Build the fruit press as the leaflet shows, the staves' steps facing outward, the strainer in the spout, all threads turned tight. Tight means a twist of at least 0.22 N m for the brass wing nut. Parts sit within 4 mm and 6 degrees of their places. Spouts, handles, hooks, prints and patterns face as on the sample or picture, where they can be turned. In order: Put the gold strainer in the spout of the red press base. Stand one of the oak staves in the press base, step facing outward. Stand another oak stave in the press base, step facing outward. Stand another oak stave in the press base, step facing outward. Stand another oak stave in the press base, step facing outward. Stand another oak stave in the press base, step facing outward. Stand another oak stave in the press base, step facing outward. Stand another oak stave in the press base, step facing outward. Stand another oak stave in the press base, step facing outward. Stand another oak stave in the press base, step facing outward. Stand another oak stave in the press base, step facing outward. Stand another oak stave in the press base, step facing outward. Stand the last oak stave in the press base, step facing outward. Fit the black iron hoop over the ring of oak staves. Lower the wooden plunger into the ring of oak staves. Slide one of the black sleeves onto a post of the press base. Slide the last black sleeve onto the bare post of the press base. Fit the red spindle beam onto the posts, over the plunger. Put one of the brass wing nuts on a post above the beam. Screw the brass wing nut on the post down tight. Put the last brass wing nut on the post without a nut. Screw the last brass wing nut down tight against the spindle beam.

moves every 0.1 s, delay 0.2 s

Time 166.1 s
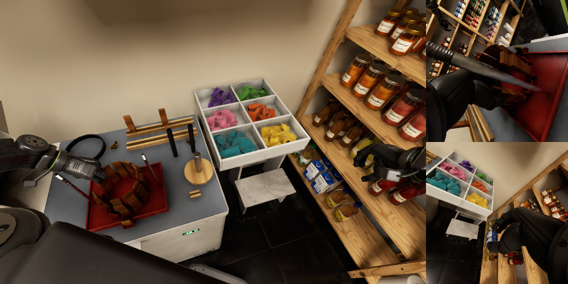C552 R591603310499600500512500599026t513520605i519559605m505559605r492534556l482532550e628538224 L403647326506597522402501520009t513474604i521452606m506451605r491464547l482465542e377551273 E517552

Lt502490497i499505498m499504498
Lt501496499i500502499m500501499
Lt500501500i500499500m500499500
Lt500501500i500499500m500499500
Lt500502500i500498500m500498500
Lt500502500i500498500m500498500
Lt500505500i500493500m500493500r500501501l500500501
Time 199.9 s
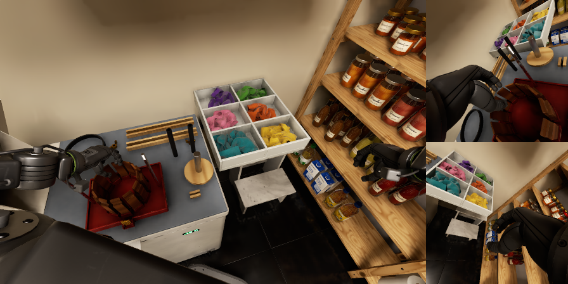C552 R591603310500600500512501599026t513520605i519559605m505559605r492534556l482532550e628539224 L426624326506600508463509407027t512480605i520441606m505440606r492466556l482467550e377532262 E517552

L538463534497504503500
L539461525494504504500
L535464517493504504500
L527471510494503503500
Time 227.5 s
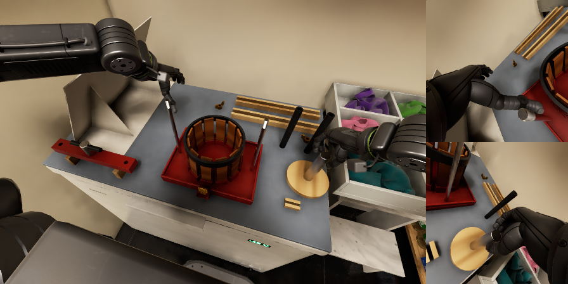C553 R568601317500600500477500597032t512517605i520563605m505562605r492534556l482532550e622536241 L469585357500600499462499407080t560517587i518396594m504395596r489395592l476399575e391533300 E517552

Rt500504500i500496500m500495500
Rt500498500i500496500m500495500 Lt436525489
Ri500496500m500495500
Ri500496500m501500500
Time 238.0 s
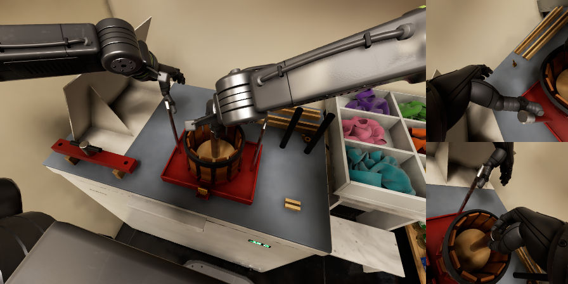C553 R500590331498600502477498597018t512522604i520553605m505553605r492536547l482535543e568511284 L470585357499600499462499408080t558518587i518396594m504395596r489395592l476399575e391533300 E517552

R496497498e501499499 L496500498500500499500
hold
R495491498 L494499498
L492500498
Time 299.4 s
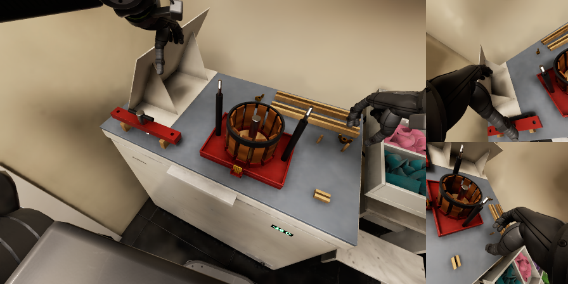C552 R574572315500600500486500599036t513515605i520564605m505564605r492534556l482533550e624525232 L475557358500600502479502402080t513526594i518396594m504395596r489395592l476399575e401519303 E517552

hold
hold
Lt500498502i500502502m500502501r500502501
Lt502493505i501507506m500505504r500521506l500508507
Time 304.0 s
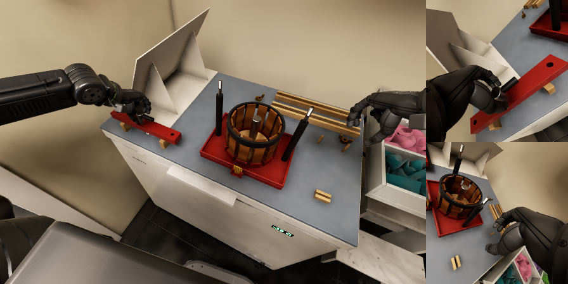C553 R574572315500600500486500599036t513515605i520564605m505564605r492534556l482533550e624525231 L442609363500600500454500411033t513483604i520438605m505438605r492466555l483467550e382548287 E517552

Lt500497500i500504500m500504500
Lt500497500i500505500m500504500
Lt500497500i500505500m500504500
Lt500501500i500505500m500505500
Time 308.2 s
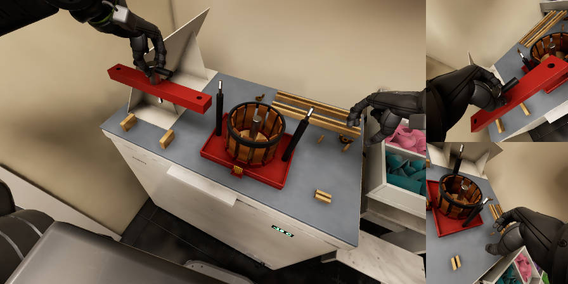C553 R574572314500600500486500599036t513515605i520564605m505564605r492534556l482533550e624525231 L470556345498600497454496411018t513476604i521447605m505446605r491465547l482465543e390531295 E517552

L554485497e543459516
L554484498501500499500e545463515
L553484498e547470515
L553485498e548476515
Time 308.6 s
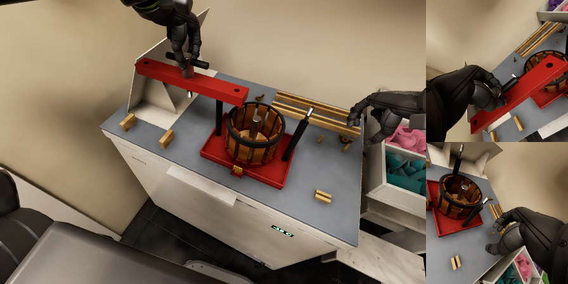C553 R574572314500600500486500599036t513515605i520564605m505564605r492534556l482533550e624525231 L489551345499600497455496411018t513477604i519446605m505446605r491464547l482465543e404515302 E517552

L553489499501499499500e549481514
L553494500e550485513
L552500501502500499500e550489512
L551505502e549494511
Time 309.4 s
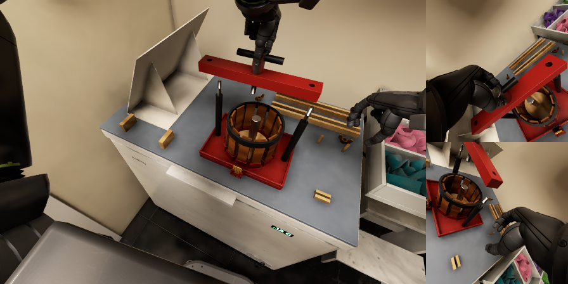C553 R574572314500600500486500599036t513515605i520564605m505564605r492534556l482533550e623525231 L525551346499600499455498411018t513477604i519446605m505446605r491464547l482465543e438503311 E517552

L503504500e506503502
L499500499e502501501
hold
hold
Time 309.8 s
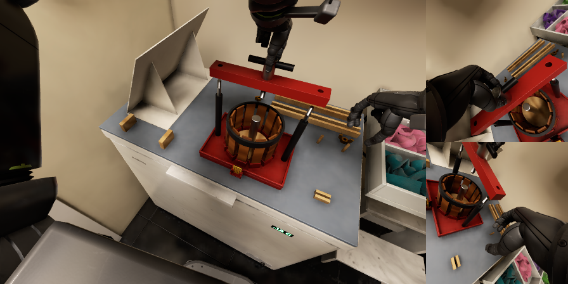C553 R574572314500600500486500599036t513515605i520564605m505564605r492534556l482533550e623525231 L530554346499600499455499411018t513477604i519446605m505446605r491464547l482465543e444503313 E517552

hold
hold
hold
Lt502471487i499515494
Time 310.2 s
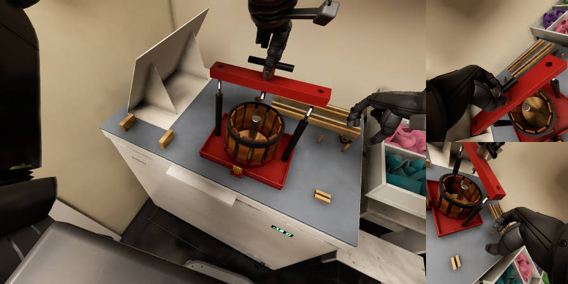C553 R574572314500600500486500599036t513515605i520564605m505564605r492534556l482533550e623525231 L530555346500600499455499411018t513477604i519446605m505446605r491464547l482465543e444504313 E517552

L497497499
hold
hold
L498496498
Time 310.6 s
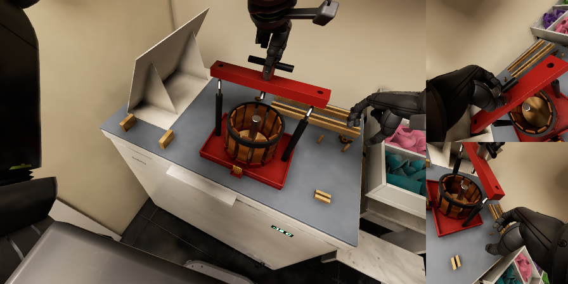C553 R574572314500600500486500599036t513515605i520564605m505564605r492534556l482533550e623525231 L530555346500600499455499411018t513476604i520447605m505445605r491464547l482465543e444504313 E517552

hold
hold
L499498499
L499500499500499500500
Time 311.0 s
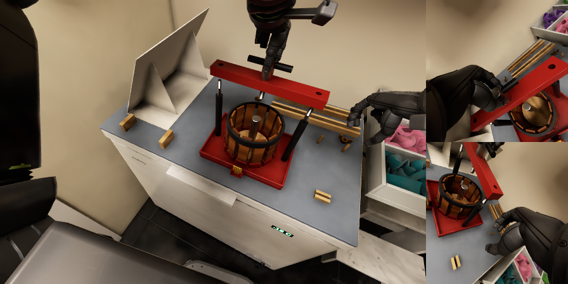C553 R574572314500600500486500599036t513515605i520564605m505564605r492534556l482533550e623525231 L530555346500600499455499411018t512476604i520447605m505445605r491464547l482465543e444504313 E517552

L499502499500498500500
L498502498500498501500
L498501498500498501500
L498501498500498500500
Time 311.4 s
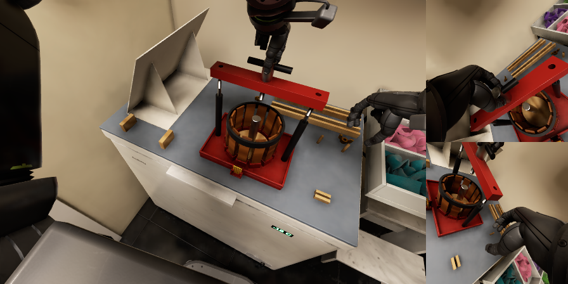C553 R574572314500600500486500599036t513515605i520564605m505564605r492534556l482533550e623525231 L530556346500600499457499410018t512476604i520447605m505445605r491464547l482465543e444504313 E517552

L499500498500498500500
hold
hold
hold
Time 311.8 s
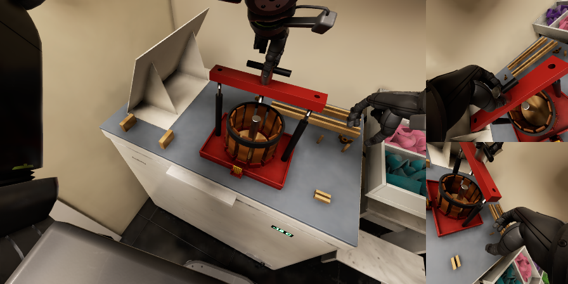C553 R574572314500600500486500599036t513515605i520564605m505564605r492534556l482533550e623525231 L530558346499600499459499409018t512476604i520447605m505445605r491464547l482465543e445504313 E517552

L498496498501500500500
L498496497
L498497497501499500500
L499499497
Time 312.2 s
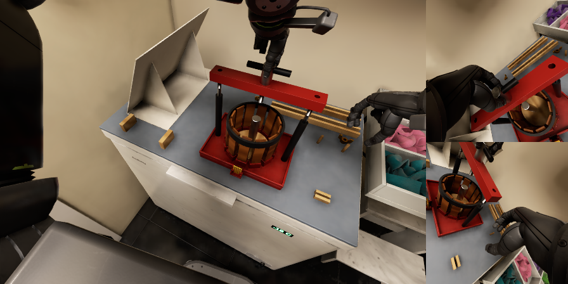C553 R574572314500600500486500599036t513515605i520564605m505564605r492534556l482533550e623525231 L530558346499600499459499409018t512476604i520447605m505445605r491464547l482465543e445504313 E517552

L499501498
L499502498
L499502499t504471487
L498502498
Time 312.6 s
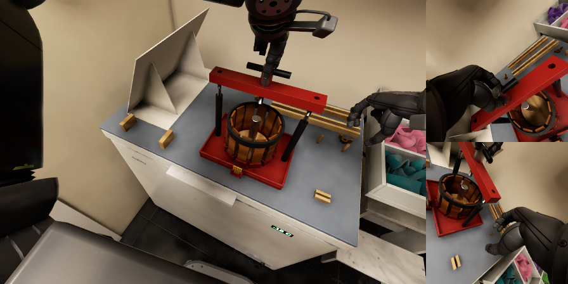C553 R574572314500600500486500599036t513515605i520564605m505564605r492534556l482533550e623525231 L530559346499600500460499408018t512476604i520447605m505445605r491464547l482465543e445504313 E517552

L498502498
L498501498
L499501499
L499502499
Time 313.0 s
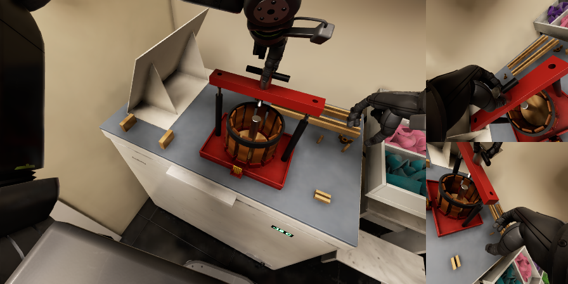C553 R574572314500600500486500599036t513515605i520564605m505564605r492534556l482533550e623525231 L530560346499600500460499409018t512476604i520447605m505445605r491464547l482465543e445504314 E517552

L499503499
L498503499
L498503499
L498502498
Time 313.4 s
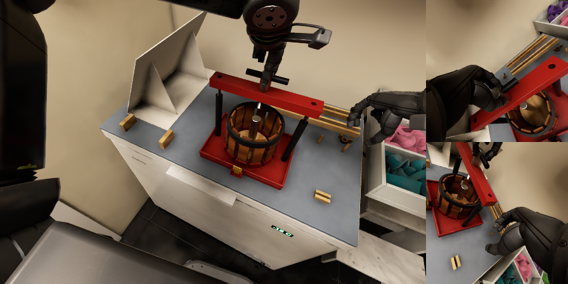C553 R574572314500600500486500599036t513515605i520564605m505564605r492534556l482533550e623525231 L530562346499600500460499408018t512476604i520447605m505445605r491464547l482465543e446505314 E517552

L498502498
L498502498
L499503499e502500500
L499503499t505471488
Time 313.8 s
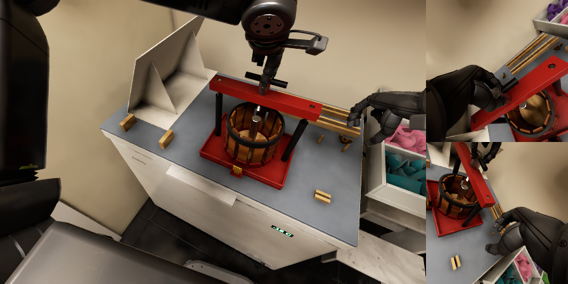C553 R574572314500600500486500599036t513515605i520564605m505564605r492534556l482533550e623525231 L530565346499600500460499408018t512476604i520447605m505445605r491464547l482465543e446506315 E517552

L498504499
L498504499
L497504499
L497495499
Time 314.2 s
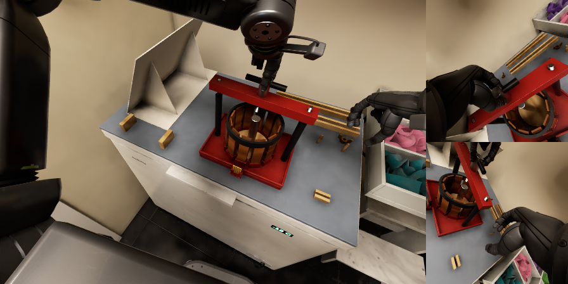C553 R574572314500600500486500599036t513515605i520564605m505564605r492534556l482533550e623525231 L530566346499600500460499409018t513476604i520447605m505446605r491464547l482465543e446506315 E517552

hold
L498495500
hold
hold
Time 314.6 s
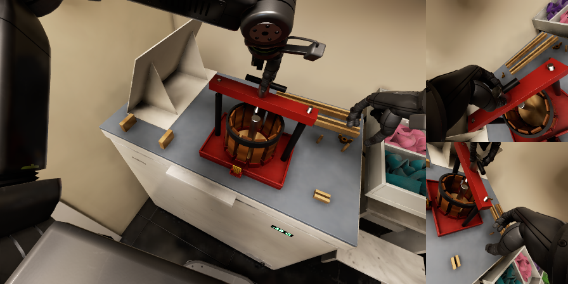C553 R574572314500600500486500599036t513515605i520564605m505564605r492534556l482533550e623525231 L530566346499600500460499409018t513477604i520447605m505446605r491464547l482465543e446506315 E517552

hold
L497495500500500499500
L496493500500500498500
L495491500499500497500
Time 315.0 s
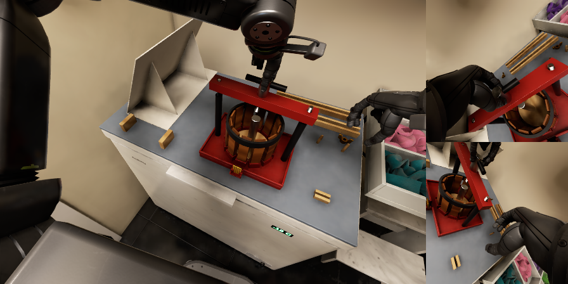C553 R574572314500600500486500599036t513515605i520564605m505564605r492534556l482533550e623525231 L530566346499600500460499409018t513477604i520447605m505446605r491464547l482465543e446506315 E517552

L495490500499500496500
L495489500498500496500
L495490500
L496492500499500498500
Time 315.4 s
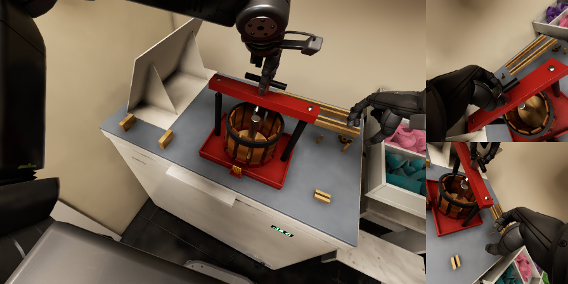C553 R574572314500600500486500599036t513515605i520564605m505564605r492534556l482533550e623525231 L529565346502600499459500409018t514477604i520447605m505446605r491464547l482465543e444506315 E517552

L498496499
L499500499
L499503498
L499504498
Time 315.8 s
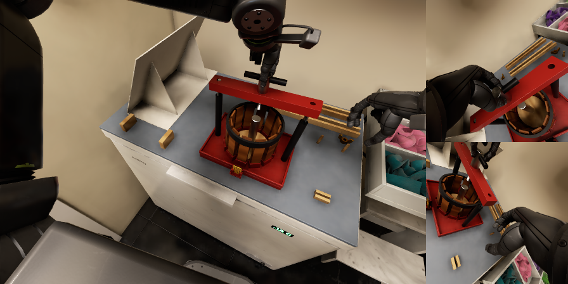C553 R574572314500600500486500599036t513515605i520564605m505564605r492534556l482533550e623525231 L529564346504600498459499409018t513477604i520447605m505446605r491464547l482465543e442507315 E517552

L498504499
L498497499
hold
hold
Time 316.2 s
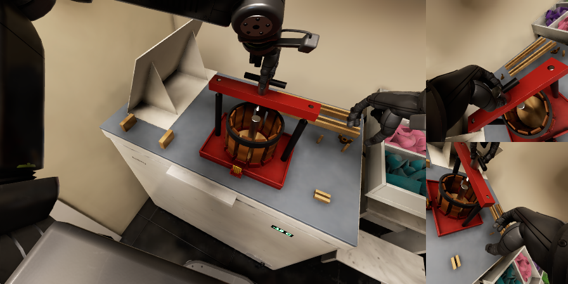C553 R574572314500600500486500599036t513515605i520564605m505564605r492534556l482533550e623525231 L529565346504600498459500409018t513476604i520447605m505446605r491464547l482465543e443507316 E517552

hold
hold
hold
hold
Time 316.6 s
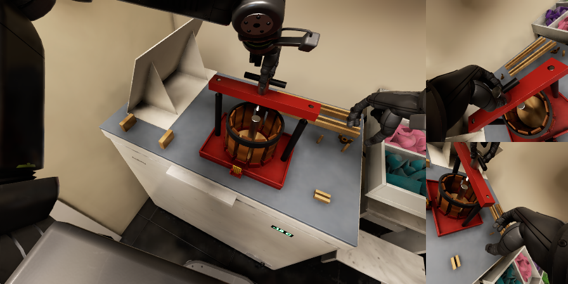C553 R574572314500600500486500599036t513515605i520564605m505564605r492534556l482533550e623525231 L529564346504600497459499409018t513477604i520447605m505446605r491464547l482465543e442507316 E517552

L499495499
L499493499
hold
L500494499500501500500
L500497498
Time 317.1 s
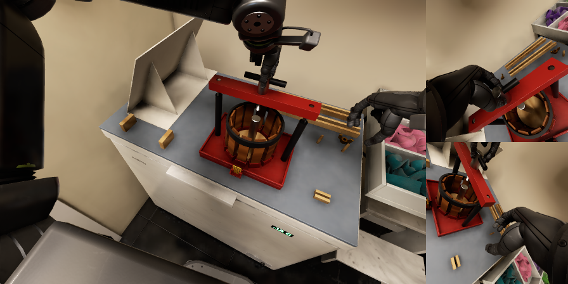C553 R574572314500600500486500599036t513515605i520564605m505564605r492534556l482533550e623525231 L529564346504600497459499409018t513477604i520447605m505446605r491464547l482465543e443507315 E517552

L500500498
L499502498
L498503499
L498503499
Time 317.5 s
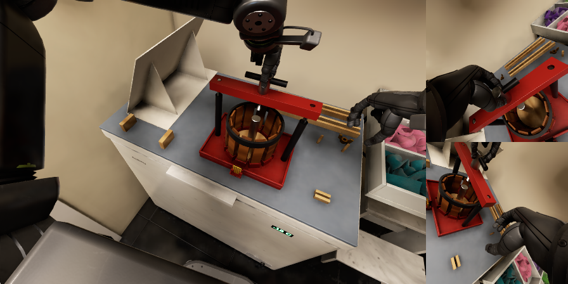C553 R574572314500600500486500599036t513515605i520564605m505564605r492534556l482533550e623525231 L529564346504600497458499409018t513477604i520447605m505446605r491464547l482465543e443507316 E517552

L498503498
L498502498
L498502498
L499502498
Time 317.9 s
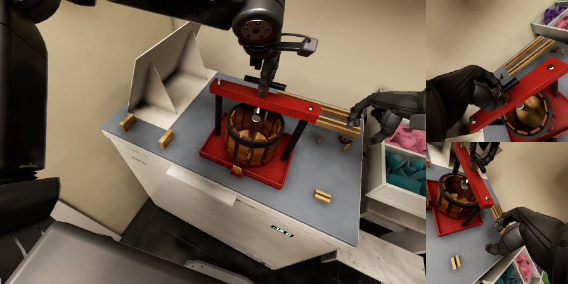C553 R574572314500600500486500599036t513515605i520564605m505564605r492534556l482533550e623525231 L529567346504600497458499409018t513477604i520447605m505446605r491464547l482465543e443508316 E517552

L499503498
L499503498
L498503499
L498502499
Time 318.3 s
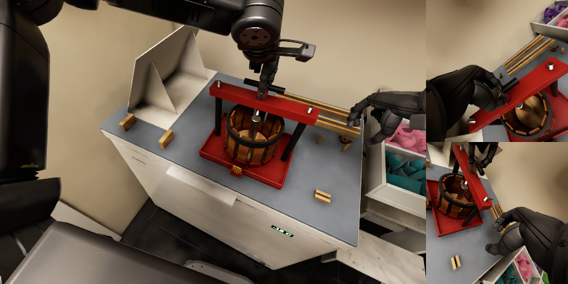C553 R574572314500600500486500599036t513515605i520564605m505564605r492534556l482533550e623525231 L529569346504600497458499409018t513477604i520447605m505446605r491464547l482465543e443509317 E517552

L498502498
L499501498
hold
L499497499
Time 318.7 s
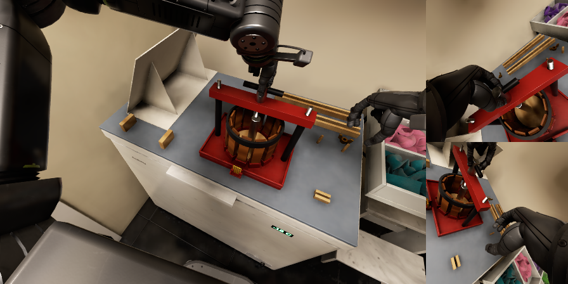C553 R574572314500600500486500599036t513515605i520564605m505564605r492534556l482533550e623525231 L529571346504600497458499409018t513477604i520447605m505446605r491464547l482465543e443510317 E517552

hold
hold
hold
hold
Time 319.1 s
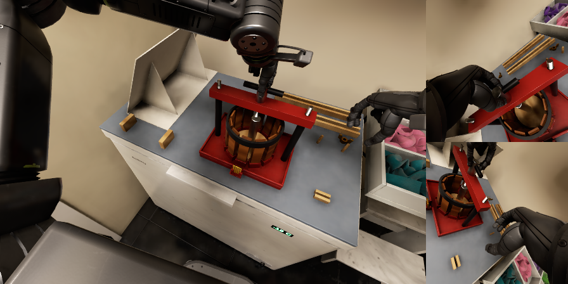C553 R574572314500600500486500599036t513515605i520564605m505564605r492534556l482533550e623525231 L529571346504600497458499409018t513477604i520447605m505446605r491464547l482465543e443510317 E517552

hold
L499499499t502475490i498513496m500512495
Lt501489497i499505498m500505498
Lt500501500i500499500m499500500
Lt500501500m500499500
Lt500501500i500498500m500498500
Lt500501500i500498500m500498500
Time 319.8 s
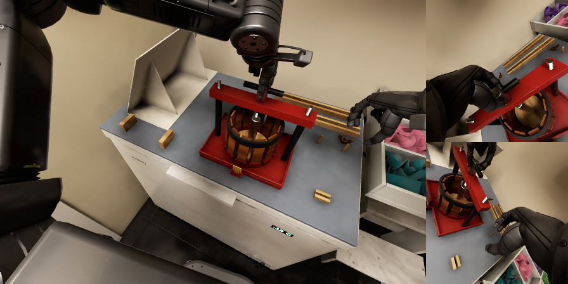C553 R574572314500600500486500599036t513515605i520564605m505564605r492534556l482533550e623525231 L529570346504600497458499409021t513479605i520445605m505445605r491464547l482465543e443510318 E517552

Lt500504500i500496500m500496500
Lt500508500i500492500m500491500r500501504l500500502
Lm500493500r500501503l500502504
Lt500504500r500502505l501503504
Lt500501500i499498500r500501504l501501504
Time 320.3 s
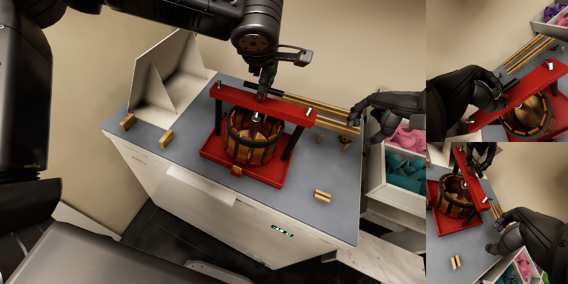C553 R574572314500600500486500599036t513515605i520564605m505564605r492534556l482533550e623525231 L529570346504600497458499409030t513483605i521440605m505439605r491464548l482465543e443510318 E517552

Lr500501504l500500502
Lr500500502l500500502
Lr500500502
Lr500500501
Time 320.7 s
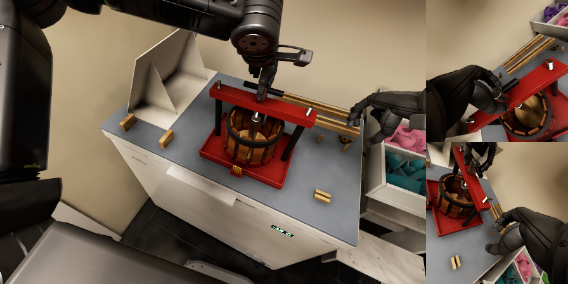C553 R574572314500600500486500599036t513515605i520564605m505564605r492534556l482533550e623525231 L529570346504600497458499409039t513487605i520436605m505435605r491466554l482467548e443510318 E517552

L498495499
L498490499l500500501
L498480499501501500500
L497471498500502500500
L492463495500505501500
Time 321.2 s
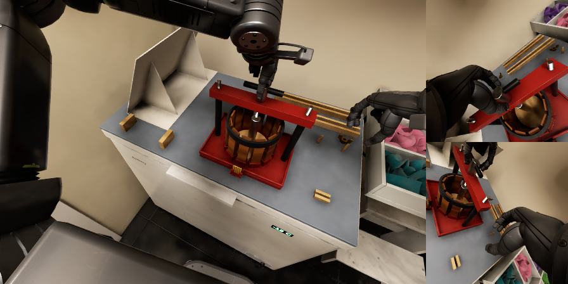C553 R574572314500600500486500599036t513515605i520564605m505564605r492534556l482533550e623525231 L529569346504600497458499409039t513487605i520436605m505435605r491466555l482467550e443510317 E517552

L486460492500508501500
L477464486501510502500e474490488
L469473479502512503500
L461488477502511503500
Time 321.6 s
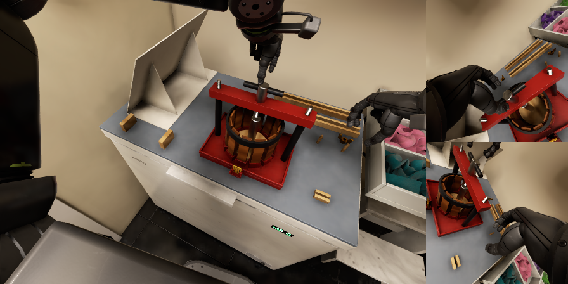C553 R574572314500600500486500599036t513515605i520564605m505564605r492534556l482533550e623525231 L527558345503600497454499411039t513487605i520436605m505435605r491466555l482467550e439507315 E517552

L456502480501510503500
L452516489501508502500
L450526498500507501500e451526492
L449533505500505500500e451531490
